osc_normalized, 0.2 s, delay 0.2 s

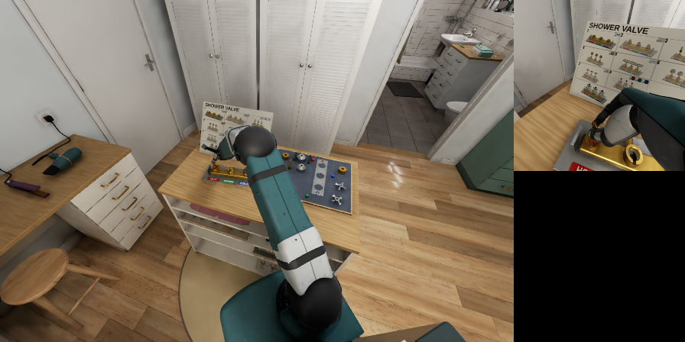R 765 80 100, 27 49 -83, 81 -58 -7, 0, tips 16 36 124, 17 55 126, 6 44 69. Base. Head -21 46. Camera -10 144 774, 66 -25 -71, -37 -93 -1

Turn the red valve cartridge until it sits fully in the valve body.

[0.002, -0.002, -0.005, 0.000, 0.000, 0.000, 1.00, -0.003, -0.011, 0.000, -0.002, 0.006, 0.003, 0.000, 0.000, 0.000, 0.000, 0.000, 0.000, 0.000, 0.000]
